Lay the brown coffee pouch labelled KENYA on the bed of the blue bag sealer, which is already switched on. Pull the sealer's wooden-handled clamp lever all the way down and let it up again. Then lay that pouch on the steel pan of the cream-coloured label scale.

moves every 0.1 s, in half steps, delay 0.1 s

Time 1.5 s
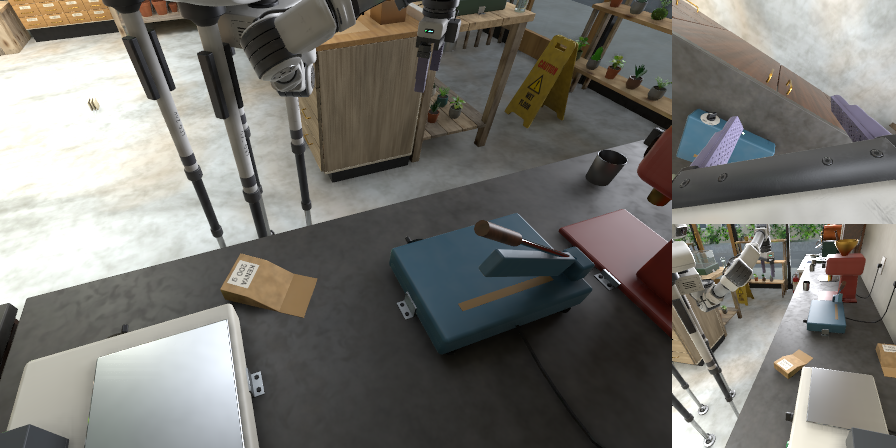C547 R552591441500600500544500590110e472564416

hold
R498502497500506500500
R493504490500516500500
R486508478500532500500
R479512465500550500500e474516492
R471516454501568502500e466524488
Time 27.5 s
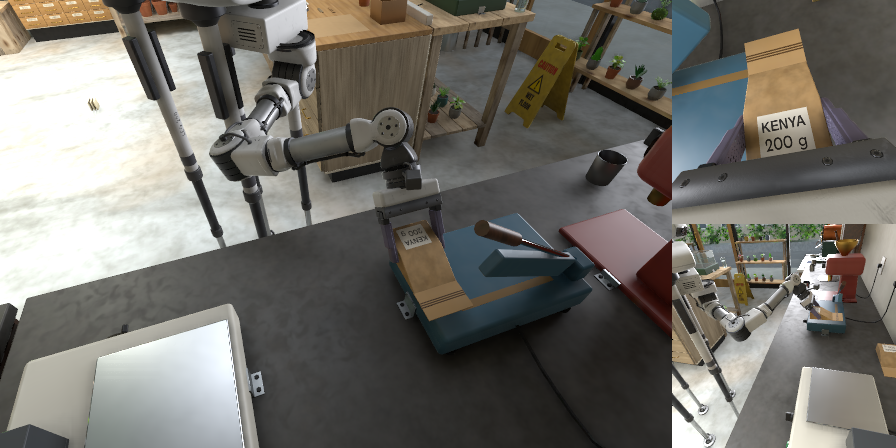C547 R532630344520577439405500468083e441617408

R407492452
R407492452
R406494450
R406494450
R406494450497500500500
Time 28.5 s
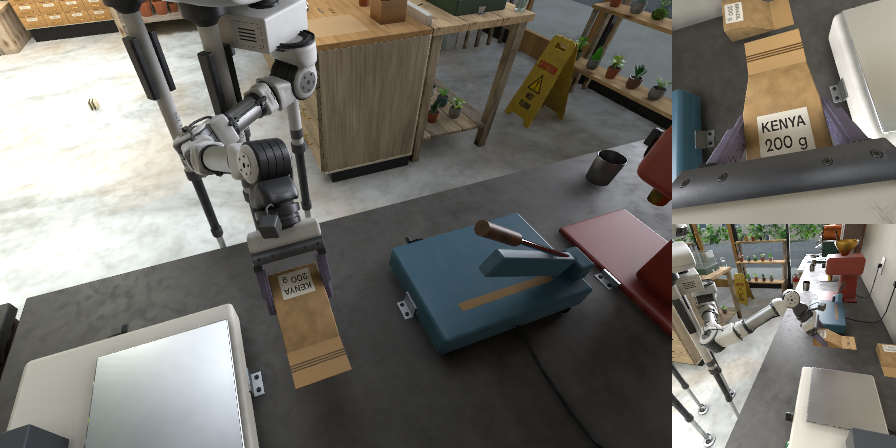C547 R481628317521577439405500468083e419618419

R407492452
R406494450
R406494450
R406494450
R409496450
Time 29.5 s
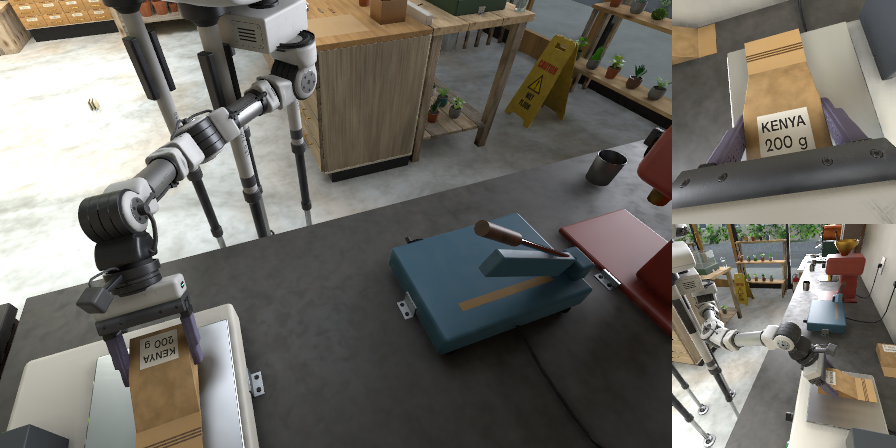C547 R436633294521577439406500467083e423613416

R484524492
R493514498
hold
R500498500
hold
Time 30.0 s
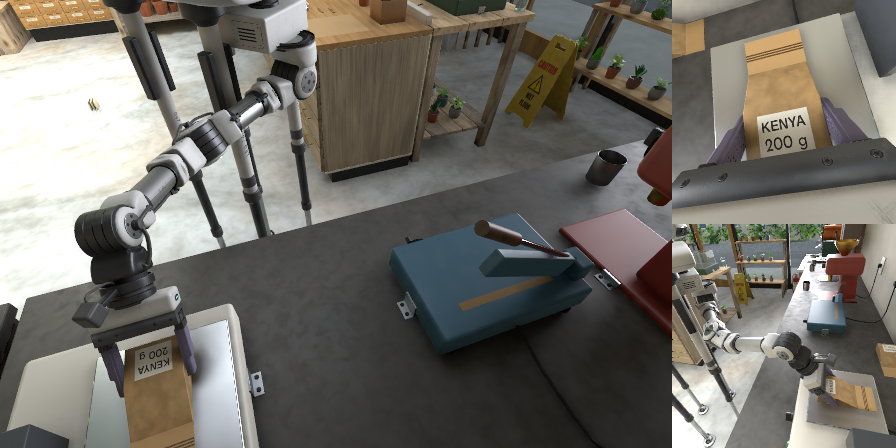C547 R434637293521577439405500468083e424614416

hold
R500504500
R500510500500500500527
R500510500
hold
hold
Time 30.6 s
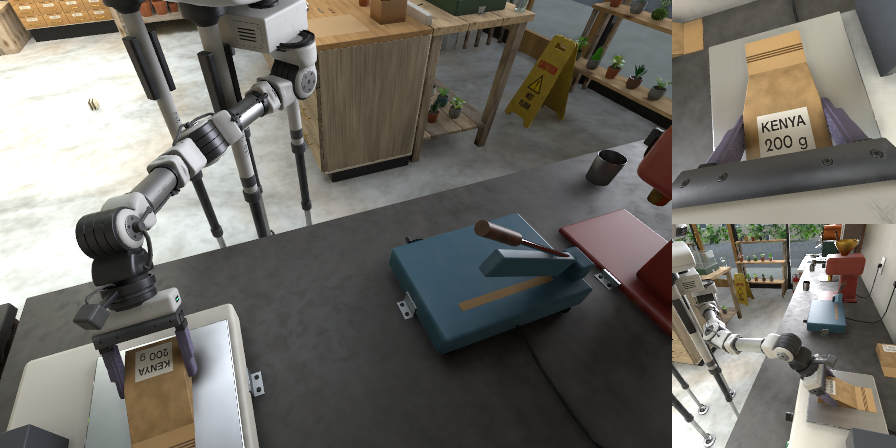C547 R434638293521577439405500468087e424615416

hold
hold
R500496500
R500486500
R500472500
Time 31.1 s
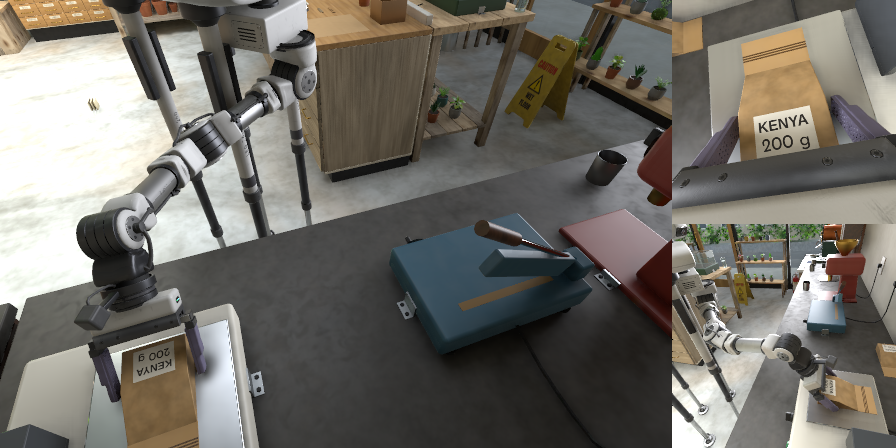C547 R434637292521577439405500468110e424614416

R501450502
R501432504
R503426510
R505428521
R506430535
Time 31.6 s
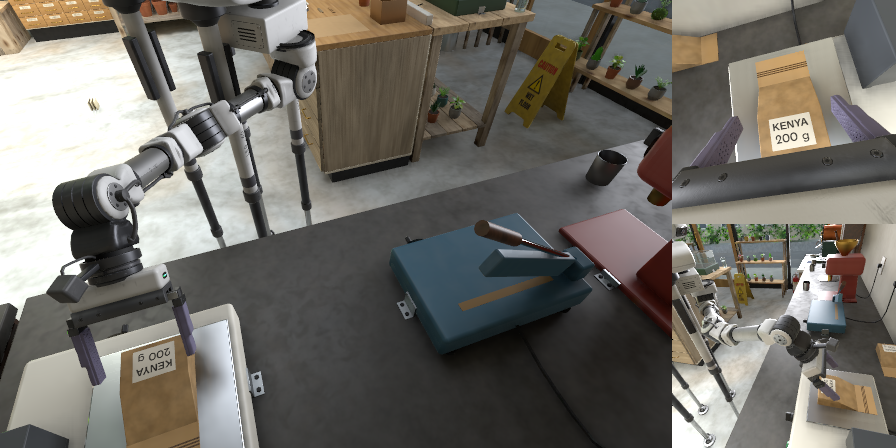C547 R435620295521577439405500468110e424605416

R508436548
R510440554
R510448554
R508462541
R505476526e489502508
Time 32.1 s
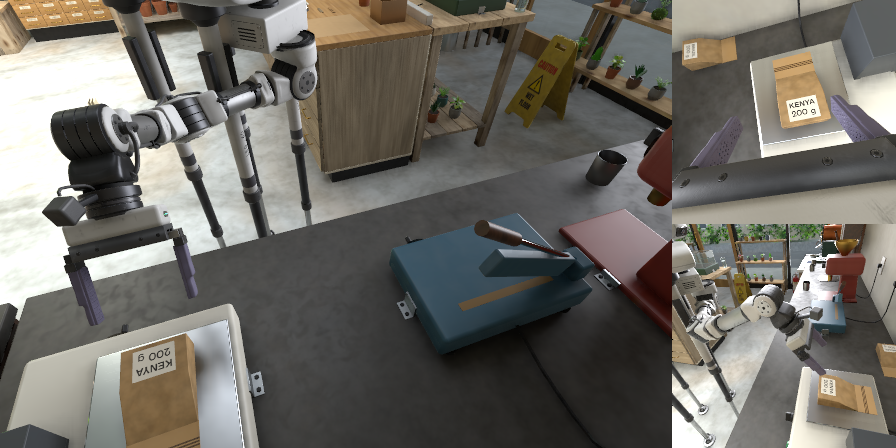C547 R437605308520576439405500468110e414602423

R502488513e497506502
hold
hold
hold
hold
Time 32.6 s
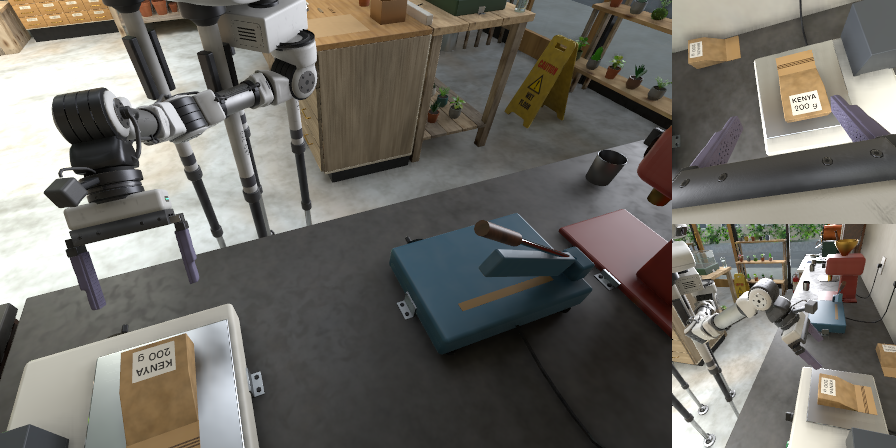C547 R437603310521577439405500468110e413603423

hold
hold
hold
hold
hold
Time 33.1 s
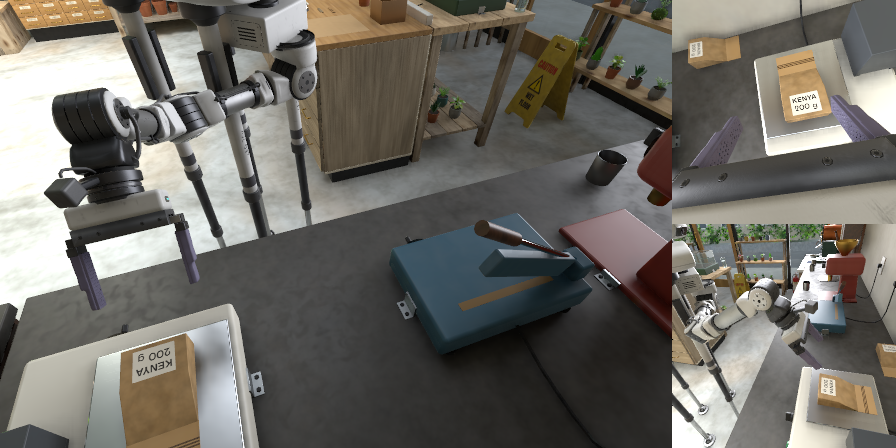C547 R437603310521577439405500468110e414603423

done
